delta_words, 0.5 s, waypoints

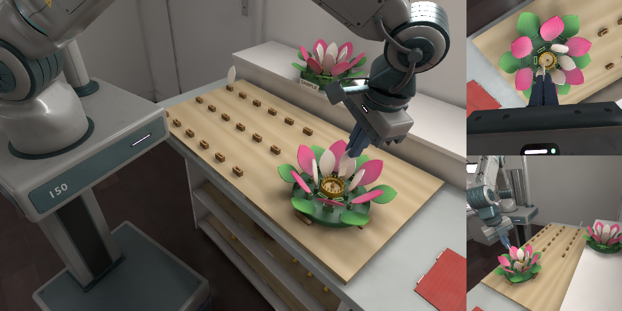R 217 357 449, -7 98 21, -27 -22 94, 1. Base. Camera 549, -1 63 77, 100 2 0

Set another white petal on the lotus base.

R right 2 down 55 near 5 cw 6 close 1 B500500500
